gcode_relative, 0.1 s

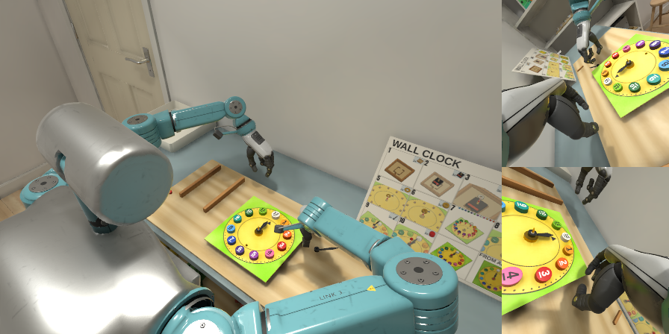R 528 -135 68, 0 0 -100, 85 52 0, 13, tips 17 27 106, 17 67 108, 7 44 74. L 626 101 125, 0 -1 -100, -8 100 -1, 19, tips 15 -23 124, 15 -71 125, 6 -43 74. Base. Camera -8 -421 801, 58 52 -62, 64 -77 -4

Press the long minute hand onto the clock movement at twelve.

T1 G91 G1 X3.7 Y-8.7 Z-1.9 A-0.2 B0.0 C-2.9 S13.2
T2 G91 G1 X0.0 Y0.0 Z0.0 A0.0 B0.0 C0.0 S18.7
